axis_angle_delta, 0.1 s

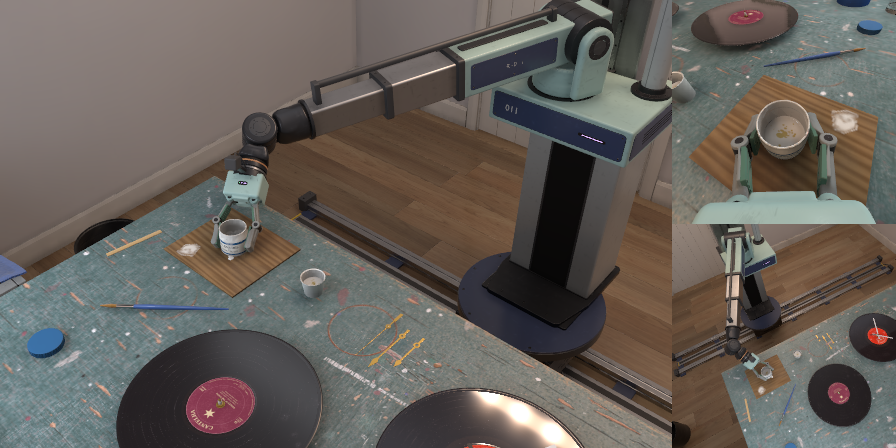R 901 -199 25, 75 43 -50, 50 -87 0, 52. Camera 1501 663 879, -56 -55 -62, -68 73 -3

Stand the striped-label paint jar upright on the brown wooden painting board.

position: 0.0 0.0 -0.1; rotation: -0.81 0.19 0.56 0.1; gripper: 8.2
